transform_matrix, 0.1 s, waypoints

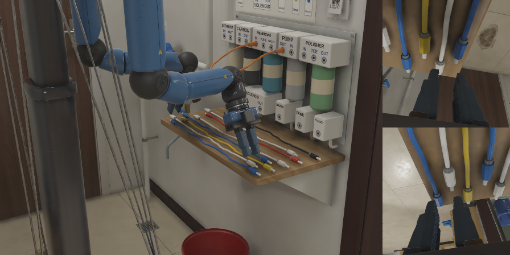R 377 -237 54, 1 -50 -86, 100 0 1, 22. L 380 244 54, 1 50 -87, -100 2 0, 22. Base. Camera -398 -1253 590, 46 82 -34, 87 -50 -2
right matrix: 0.009 1.000 0.008 0.377 0.865 -0.004 -0.502 -0.237 -0.502 0.011 -0.865 0.054; gripper: 0.022
left matrix: -0.014 -1.000 0.011 0.380 -0.868 0.017 0.496 0.244 -0.496 -0.003 -0.868 0.054; gripper: 0.022
base: 0.000 0.000 0.000

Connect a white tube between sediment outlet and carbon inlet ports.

right matrix: 0.009 1.000 0.001 0.459 0.866 -0.007 -0.501 -0.235 -0.500 0.005 -0.866 0.056
left matrix: -0.012 -1.000 0.007 0.463 -0.867 0.014 0.499 0.246 -0.499 0.000 -0.867 0.056
